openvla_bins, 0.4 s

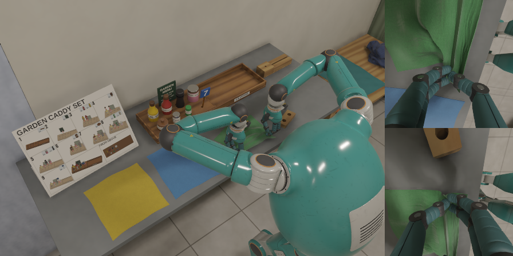R 345 14 1636, 0 67 74, 62 58 -53, 0, tips 0 -6 146, 12 5 146, -12 4 148. L 179 96 1563, 0 66 75, 65 57 -50, 0, tips 0 6 145, 12 -3 148, -12 -3 146. Base. Camera 2074, 0 -67 -74

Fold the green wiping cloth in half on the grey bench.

129 130 127 128 129 130 0 128 128 128 128 128 128 128 128 128 130 130 126 128 128 128 0 128 128 128 128 128 128 128 128 128 128 128 128
